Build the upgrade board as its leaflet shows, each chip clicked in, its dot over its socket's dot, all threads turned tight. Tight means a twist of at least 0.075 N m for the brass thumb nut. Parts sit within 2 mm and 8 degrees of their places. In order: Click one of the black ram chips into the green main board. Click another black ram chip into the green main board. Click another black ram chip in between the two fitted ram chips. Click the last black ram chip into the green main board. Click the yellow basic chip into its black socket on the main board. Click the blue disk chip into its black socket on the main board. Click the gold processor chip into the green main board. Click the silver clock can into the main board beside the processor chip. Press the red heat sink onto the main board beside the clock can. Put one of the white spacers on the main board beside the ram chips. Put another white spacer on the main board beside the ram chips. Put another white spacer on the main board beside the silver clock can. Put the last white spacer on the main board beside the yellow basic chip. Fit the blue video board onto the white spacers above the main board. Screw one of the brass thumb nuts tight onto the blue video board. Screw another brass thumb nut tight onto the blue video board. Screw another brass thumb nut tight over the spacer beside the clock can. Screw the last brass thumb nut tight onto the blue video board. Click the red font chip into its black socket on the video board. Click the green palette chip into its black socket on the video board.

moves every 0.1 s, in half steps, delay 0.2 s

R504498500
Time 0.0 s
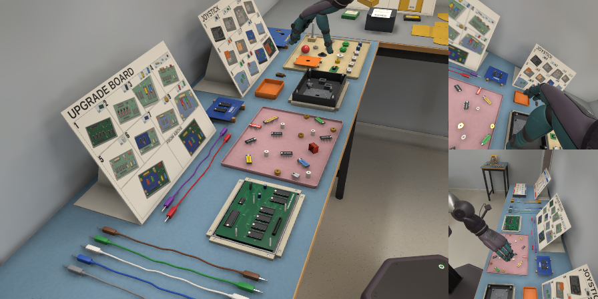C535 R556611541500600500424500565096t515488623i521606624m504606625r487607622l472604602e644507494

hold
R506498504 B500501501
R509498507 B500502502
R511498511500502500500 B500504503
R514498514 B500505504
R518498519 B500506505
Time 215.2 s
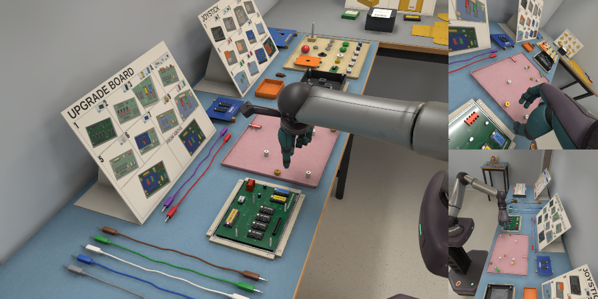C535 R540652465500600500511500599028t515526625i524569626m506568626r490540566l478539560e597579374

R533548512500492500500t501504499i499497499m500495499r500500499l500500499
R514534505t500502500i500498500m500498500r499500500
R506518502t501504499i500496499m500497499r500500499
Rt500499500i501500500m500501500r500500501l501500500
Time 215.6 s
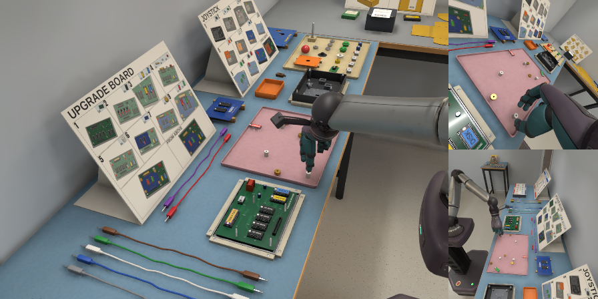C535 R547659468500600500504500600021t515529624i523565625m506565625r490540566l478539559e599576374

Rt500499500i500501500
hold
hold
R502502502
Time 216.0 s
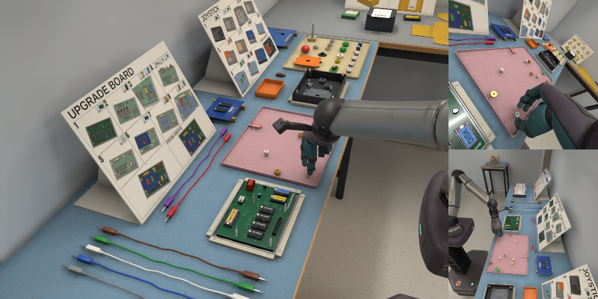C535 R548661468500600500504500600021t515529624i524565625m506565625r490540567l479539559e599577374

R502506500
R502510500
R502514500
R502514500
R502514502
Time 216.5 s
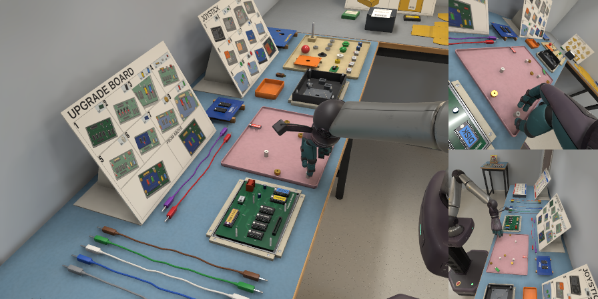C535 R548662468500600500504500600021t515529624i524565625m506565625r490540567l479539559e598577374

R502514502
R502514502500502498500
R502514502
R502510500
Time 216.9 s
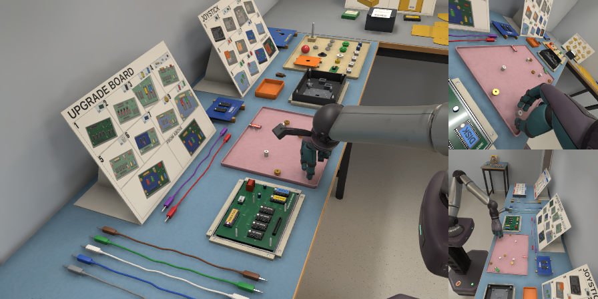C535 R548665468500600500505500600021t515529624i524565625m506565625r490540567l479539559e597578374

R502506500500500500500
hold
hold
hold
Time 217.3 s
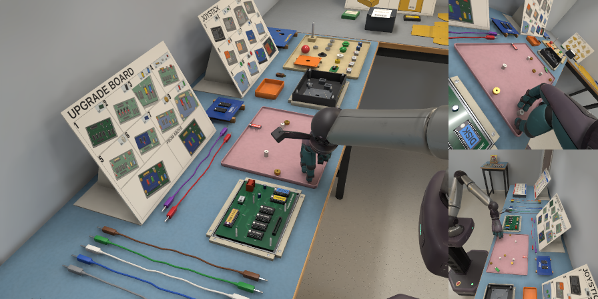C535 R548666467501600500505500600021t515529624i524565625m506565625r490540567l479539559e596579374

Rt500505500i500495500m500495500
R502500502
Rt500505500i500495500m500495500
Rt500505500i500494500m500495500
Rt500504500i500495500m500495500
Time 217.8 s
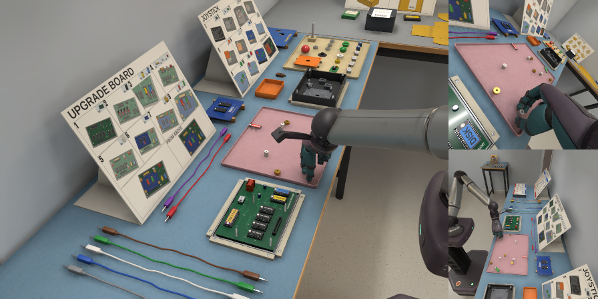C535 R548666468501600500505500600012t515534624i524560625m506560625r490540567l479539559e596579374

Rt500504500i500494500m500495500
Rt500499500i500495500m500499500
Rt500505498i499498499m500499499r500500499
Rt501510497i499497498m500497498r500500497l500500498
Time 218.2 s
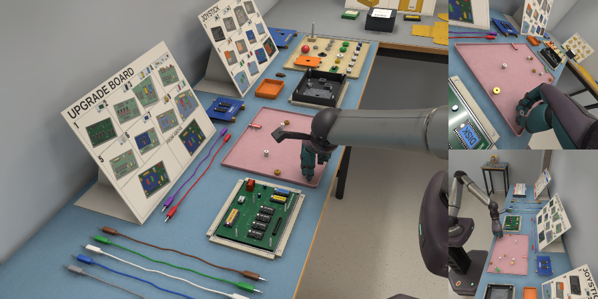C535 R548666468501600500505500600005t515535625i524555626m506556626r490540567l479539559e596579374

Rt501510497i499499498
Rt500507498i499497499r500500497l500500497
Rr500500497
Rt500505499r500500497l501500498
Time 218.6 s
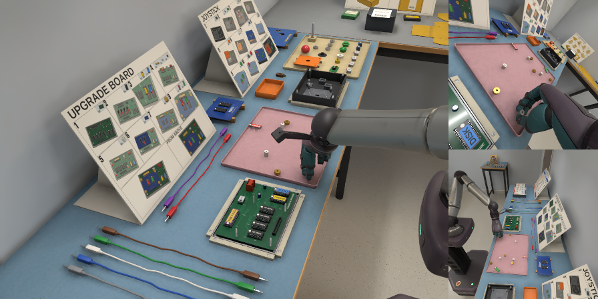C535 R548666468501600500505500600004t516538624i524556626m506557625r490540563l479539557e596579374

Rr500500497l501501498
hold
hold
R502490500t500507498r500501498l500501498
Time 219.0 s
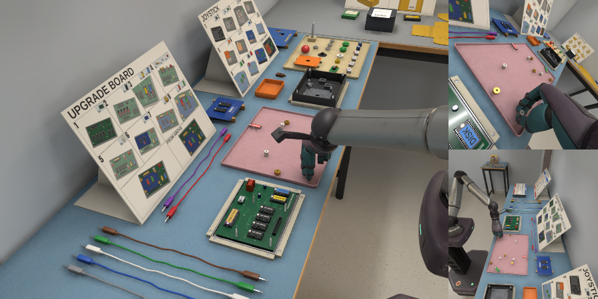C535 R548666468501600500505500600004t515537625i524555626m506556625r490540560l479540554e596579374

R502478500
R498458492
R491444481r499501499e531500484
R477436455500502500500m500496498l500500499e538508472
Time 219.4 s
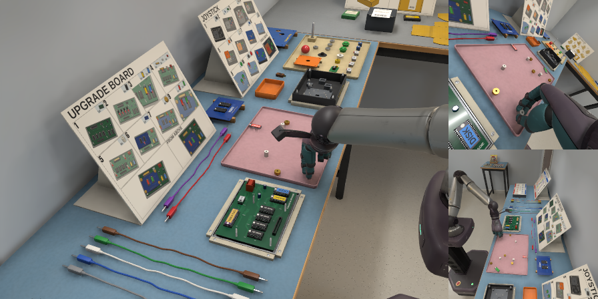C535 R548664467501600500505500600004t515537625i524555626m506556625r490541559l479541553e597578374

R466436430i499496498r500501499
R454446407500504500500t500508497r500501499
R449456393500504500500r500501498l500501499
R445468385500506500500
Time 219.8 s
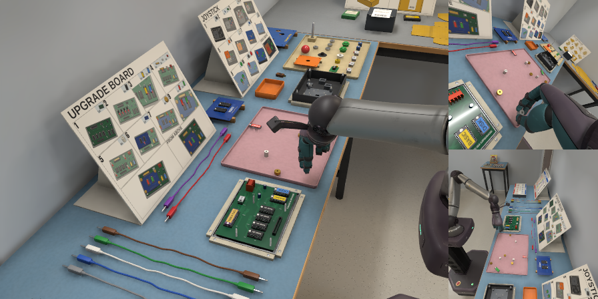C535 R543654458500600500506500600004t515537624i524555625m507556625r490542558l479541552e604580369

R443476381i499495499
R443486381498506500500
R440494379
R443502381498506500500
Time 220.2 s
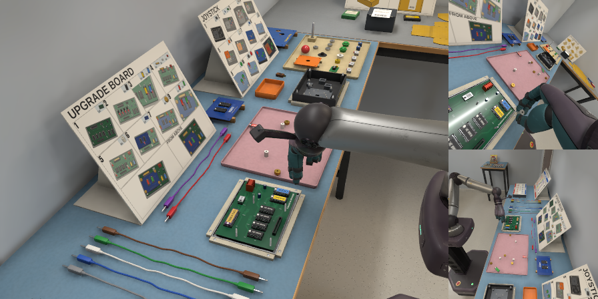C535 R533649439500600501509499600003t516538624i524555626m507556625r490543556l478542551e607585363

R443508381
R447516391500504500500e481544481
R454524405500504500500e479544483
R466532430e479540485
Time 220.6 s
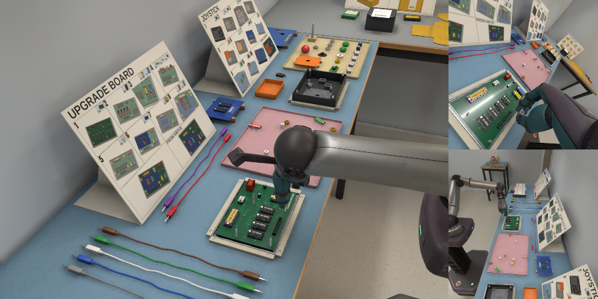C535 R522651417500600501512499599003t515537624i524555626m507556625r490543556l478542551e605591360

R477534453498502500500
R488530475
R497522490
R500512498
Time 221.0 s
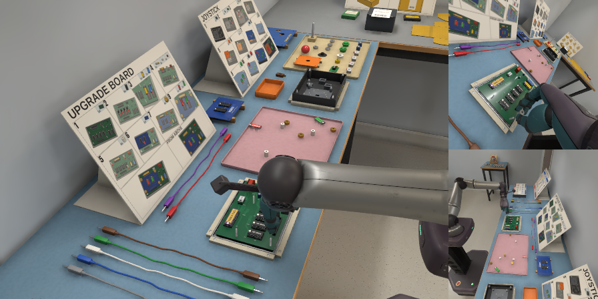C535 R518656409501600500513500599003t515537624i524555626m507556625r490543556l478542551e603597358

hold
R502502502
hold
hold
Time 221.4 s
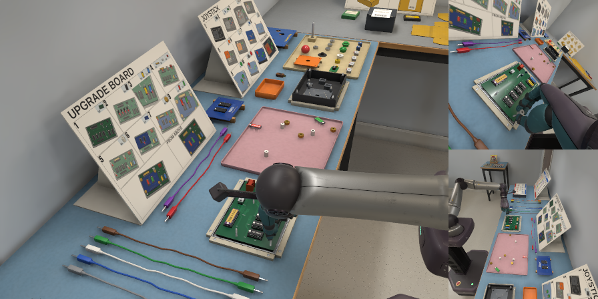C535 R518657409501600500513500599003t515537624i524555626m507556625r490543556l478542551e602597358

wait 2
R504500502
R504502502500500502500
R504504502
hold
R502504502
hold
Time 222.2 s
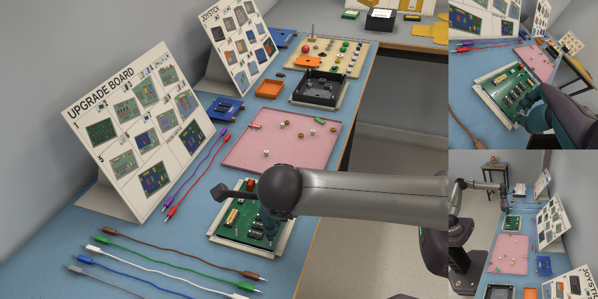C535 R519658409500600500513500599003t515537624i524555626m507556625r490543556l478542551e603597358

R502504500
hold
R502502500
R502502502
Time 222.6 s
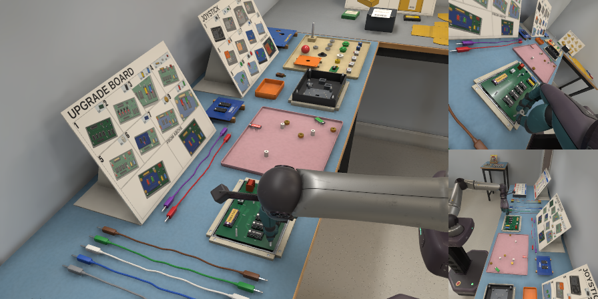C535 R518659409500600500513500599003t515537624i524555626m507556625r490543556l478542551e603598358

R502504502
hold
R502504502
hold
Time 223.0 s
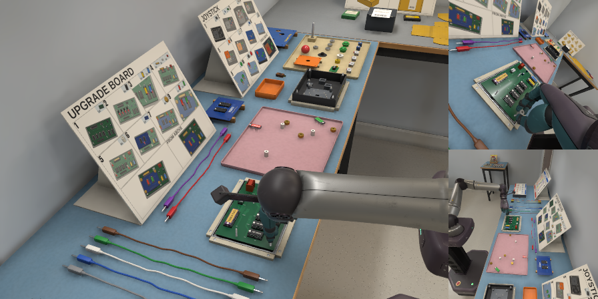C535 R519659409500600500513500599003t515537624i524555626m507556625r490543556l478542551e603598357

R502504502
R502504500
R502508500
R502512500
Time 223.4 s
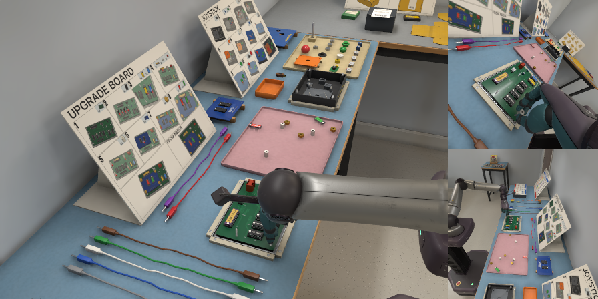C535 R519660410500600500513500599003t515537624i524555626m507556625r490543556l478542551e603598357

R502514502
R502514502
R502512502
R502510502
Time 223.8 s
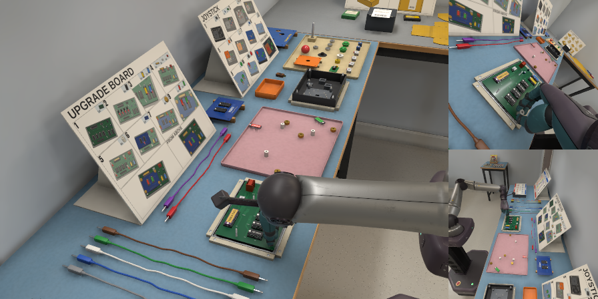C535 R519662409500600500513500599003t515537624i524555626m507556625r490543556l478542551e602599357

R502508502t499507498r500501499
Rt499505498i500496498m499497499
Rt500502500i500499500m500499500r500500499
Rt500499500i500501500m500501500r500499500
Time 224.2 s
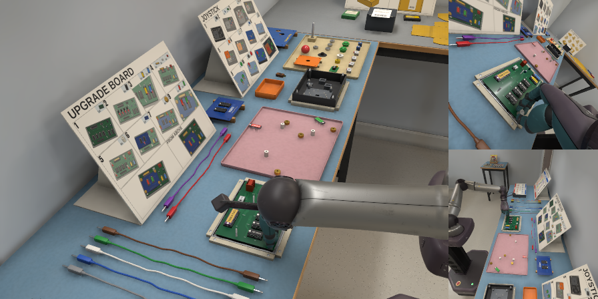C535 R519664409500600500513500599003t515537624i524555626m506556625r490543556l478542551e602600357

Rt500497500i500504501m501503500
Rt500495500i500506500m500505500
Rt500493500i500509500m500507500r500499502l501498502
Rt500496500i500506499m500505500r500498506l500499503
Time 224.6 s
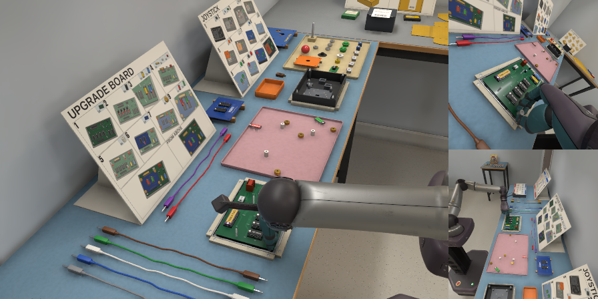C535 R519664409500600500513500599009t515534624i524558626m507559625r490542556l478542551e602600357

Rm500502500r500499505l501498506
Rl500499504
Rr500500502
Ri500499500r500500502l500500502
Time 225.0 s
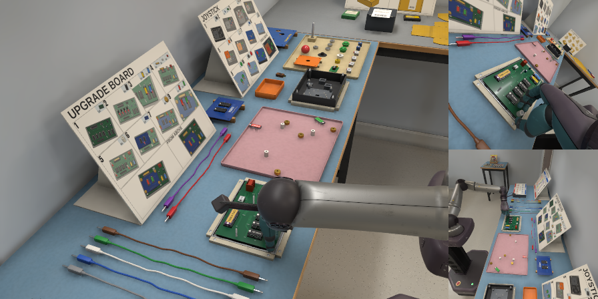C535 R519664409500600500513500599018t515530624i524564625m507564625r490541561l479540555e602600357

hold
Rr500500502
Rr500500502l500500502
Rr500500502
R502494502r500500502
R502484502
R503466510
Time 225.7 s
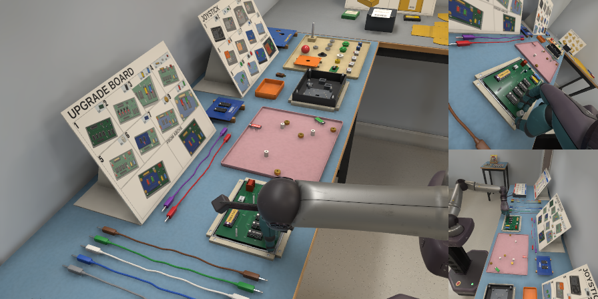C535 R519664409500600500513500599018t515530624i524563625m507563625r490541565l478539559e602600357

R503448522
R505436548t500499500i500501500m500501500
R507434580500498500500e489464523
R509440608e482464529
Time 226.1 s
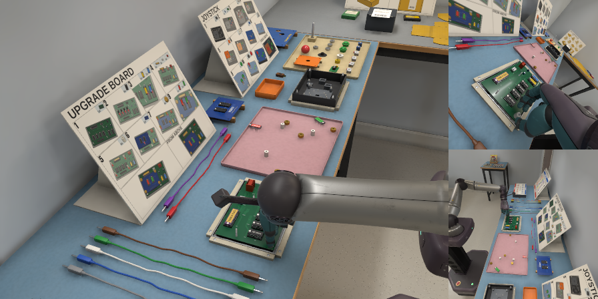C535 R519657412500600500513500599018t515530624i524563625m507563625r490541566l478540560e602596358

R510450626500496500500e474464534
R510462636500496500500e468464538
R511474640500494500500
R511484644
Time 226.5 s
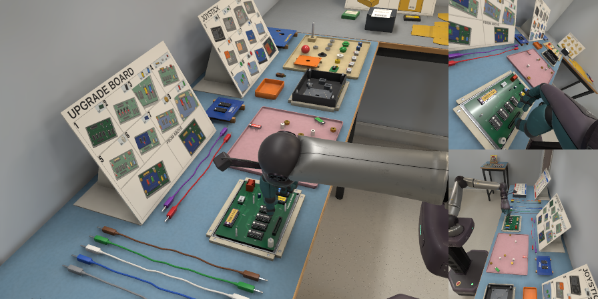C535 R520649428500600500512500599020t515529624i524564625m507564625r490541566l478540560e599590364

R511490644500496502500
R511496644500496502500
R511502644
R511510642502494500500
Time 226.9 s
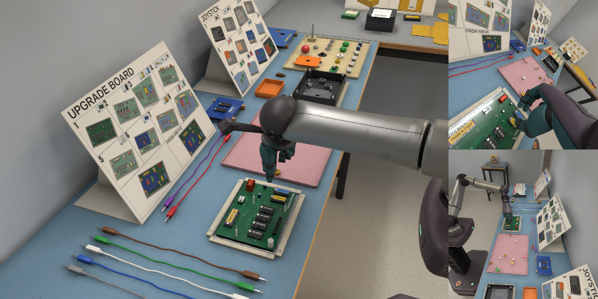C535 R521647454500600499509501600020t515529624i524564625m507564625r490541566l478540560e591584372

R511518642
R510528636502496500500e436494570
R510540628500496502500e436502570
R509548606e444508560
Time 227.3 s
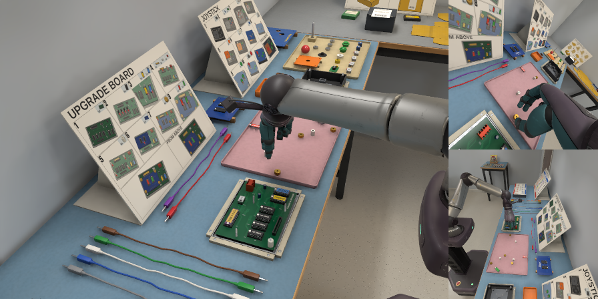C535 R522649474500600500506500600020t515529624i524564625m507564625r490541566l478540560e581581384

R509556576500498502500e455512545
R507550544
R505540520
R502524508
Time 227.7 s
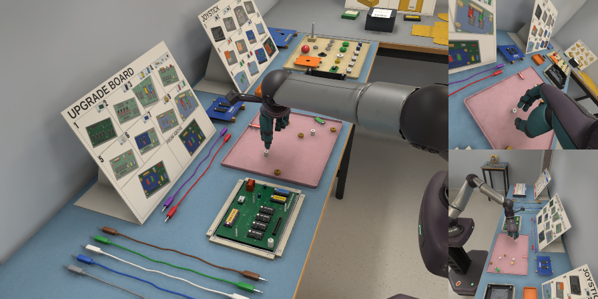C535 R523657490500600499505501600020t515529624i524564625m507564625r490541566l478540560e573582393

hold
hold
hold
hold
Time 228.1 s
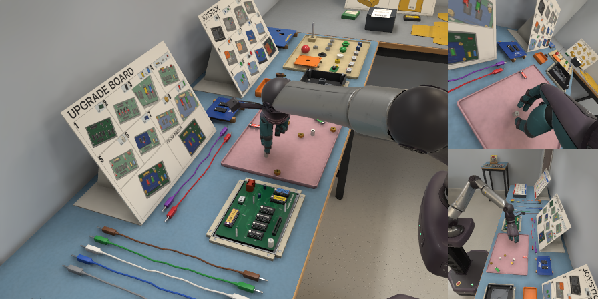C535 R523661491500600500505500600020t515529624i524564625m507564625r490541566l478540560e572583393

R502500502
R502506502
R500510502
R500514500502498500500
R500514500
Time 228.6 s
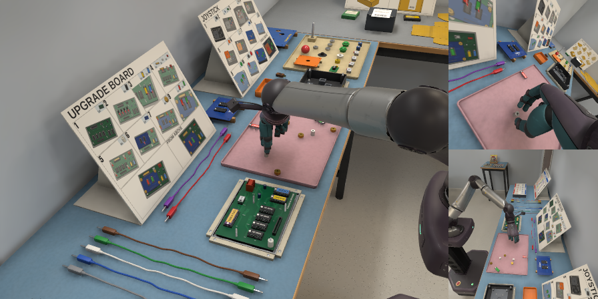C535 R523662492500600500505500600020t515529624i524564625m507564625r490541566l478540560e572584393

R502514500
R502514500500500500500
R502514502
R502512502
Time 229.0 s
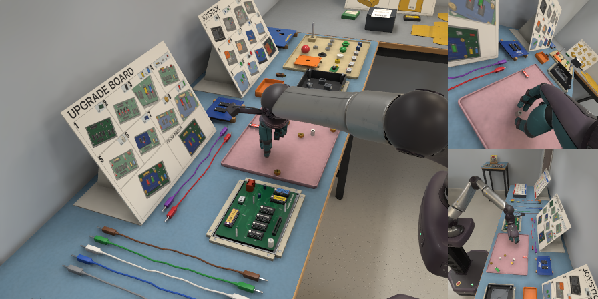C535 R523665491500600500504500600020t515529624i524564625m507564625r490541566l478540560e571585393

R502508502
R502506502
hold
hold
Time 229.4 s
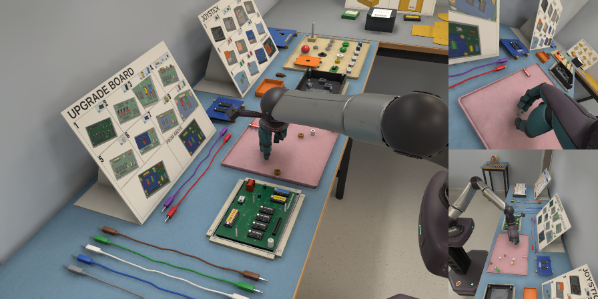C535 R523666492500600500504500600020t515529624i524564625m507564625r490541566l478540560e570586393

hold
Rt500505500i500496500m500495500
hold
Ri500496500m500495500
Rt500504500i500495500m500495500
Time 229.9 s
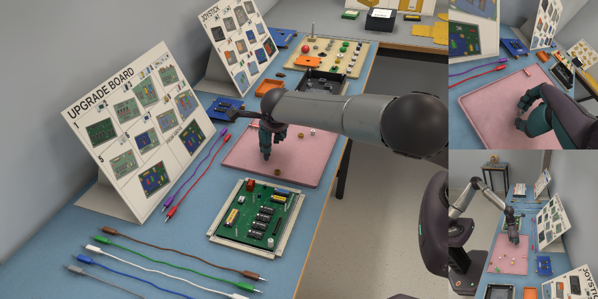C535 R523666492500600500504500600014t515532624i524561625m507561625r490541566l478540560e570586393

Rt500504500i500495500m500495500
Rt500504500i500495500m500495500
Rt500502500i500495500m500494500
Ri499499499m500499499
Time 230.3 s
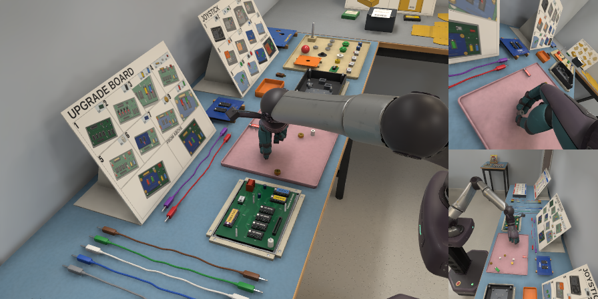C535 R523666492500600500504500600005t515536625i524556626m507556626r490541566l478540560e570586393

Rt500507498i499498499m499498498r500500499l501500499
Rt501511496i499498498m499497497r500500497l501500497
Rt501510497i499497499
Ri499495498r500500497
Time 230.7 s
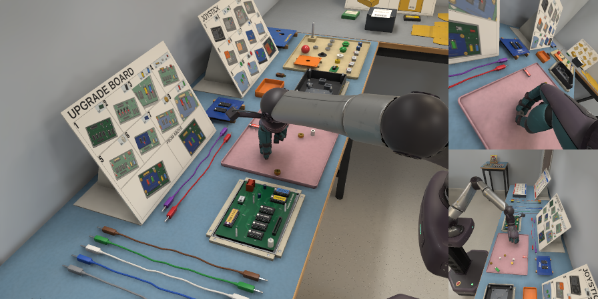C535 R523666492500600500504500600003t515537624i524556625m506555625r490541565l479540559e570586393

Rm500495499r500500497l501500498
Rl501500498
Ri499495499r500500497l500500498
Rm500496498r500500497l500500498
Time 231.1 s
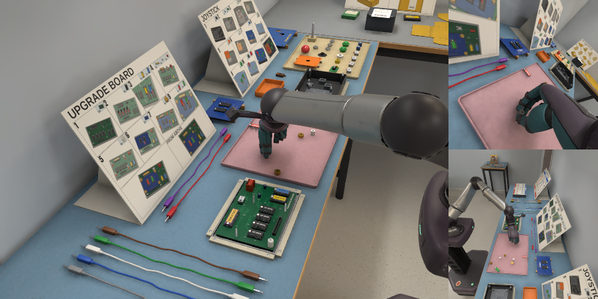C535 R523666492500600500504500600003t515537624i524556625m506554626r490540561l479540556e570586393

R502498500
R502490500r500501497l500501498
R502478500
R499460490
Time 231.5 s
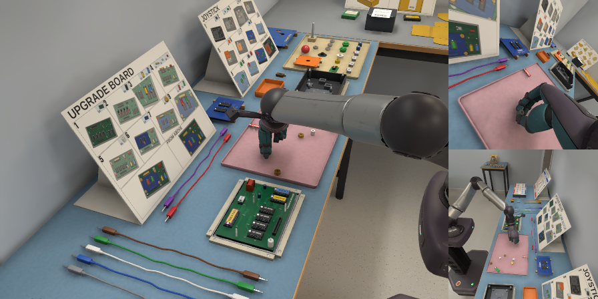C535 R523666492500600500504500600003t515537624i524555626m507554626r490540559l479540554e570586393

R497446478t500508497r499501499l500501498
R487438449500502500500
R481438423
R474446397500504500500r500501499
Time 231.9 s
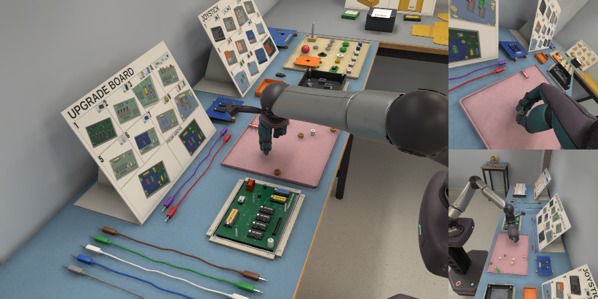C535 R522659488500600500504500600003t515537624i524555626m507554626r490542557l478541551e573583391

R469456384500504500500
R466468376e538522438
R466476372498504500500
R466482370498504500500
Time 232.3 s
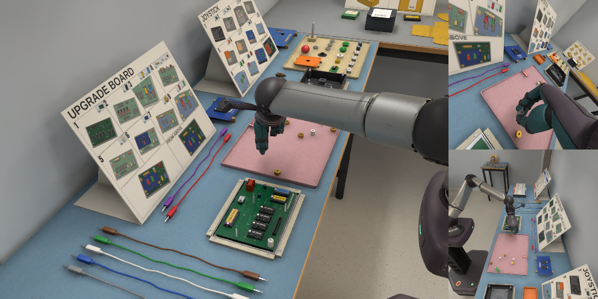C535 R518652473500600501506499600003t515537624i524555626m507554626r490543556l478541551e580584381

R466488368498506500500
R464494368
R464498368500504500500
R464504368500504500500e512536465
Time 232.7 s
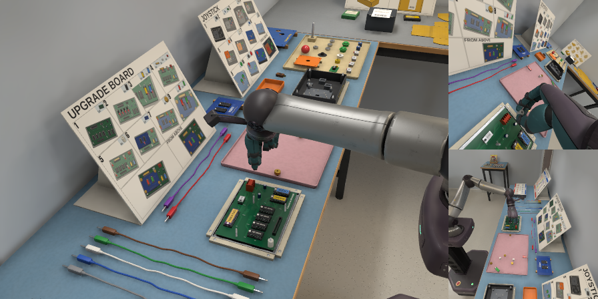C535 R512649452500600500509500600003t515537624i524555626m507554626r490543556l478541551e585589373

R466508370500504500500e506540468
R468516380498504500500
R473522393498504500500
R479528419
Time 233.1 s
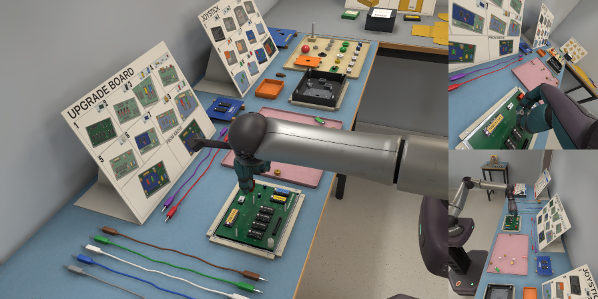C535 R505650428500600501511499599003t515537624i524555626m507554626r490543556l478541551e587595368

R487532445
R494530468
R499524486
hold
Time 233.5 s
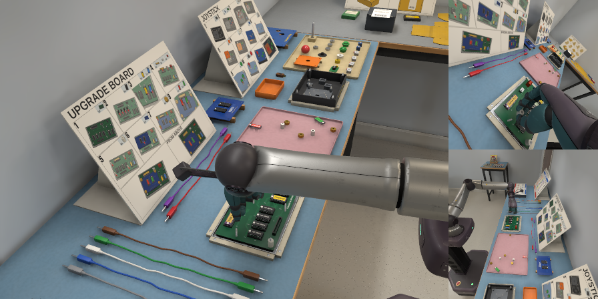C535 R501655417500600500513500599003t515537624i524555626m507554626r490543556l478541551e586599366

hold
hold
R502500502
hold
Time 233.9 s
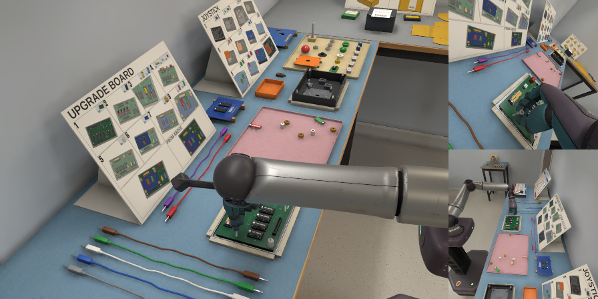C535 R501657416500600500513500599003t515537624i524555626m507554626r490543556l478541551e586599365

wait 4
R504498502
hold
hold
R502498502
hold
hold
R502498502
R502500504
R500502504
hold
R502502502
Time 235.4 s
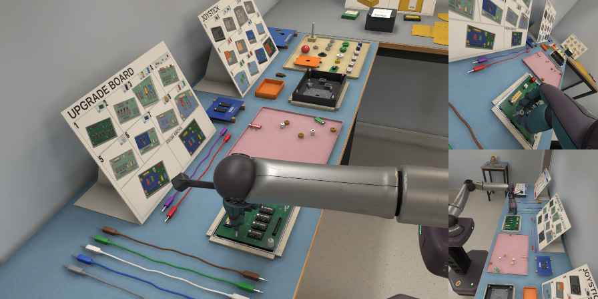C535 R501657417500600500513500599003t515537624i524555626m507554626r490543556l478541551e586599366

R502502502
hold
R502502502
R502502502
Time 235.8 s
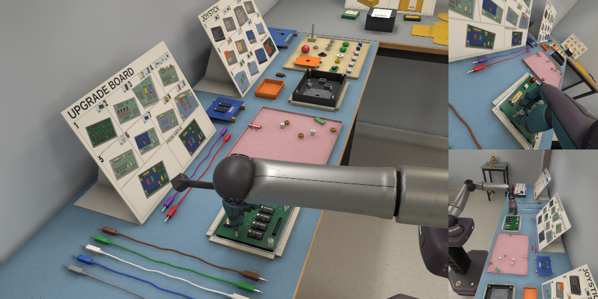C535 R501658417500600500513500599003t515537624i524555626m507554626r490543556l478541551e586600366

R502504502
hold
R504502500
R504502500
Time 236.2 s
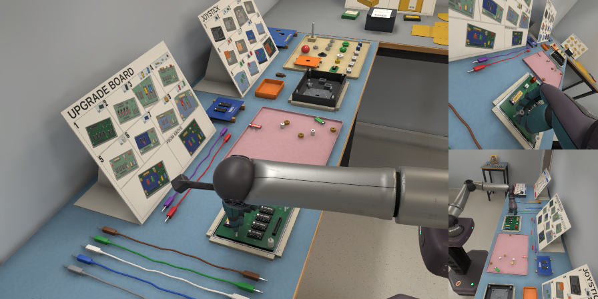C535 R501659417500600500513500599003t515537624i524555626m507554626r490543556l478541551e586600365

R504502500
R502502502
R502502502
R502504502
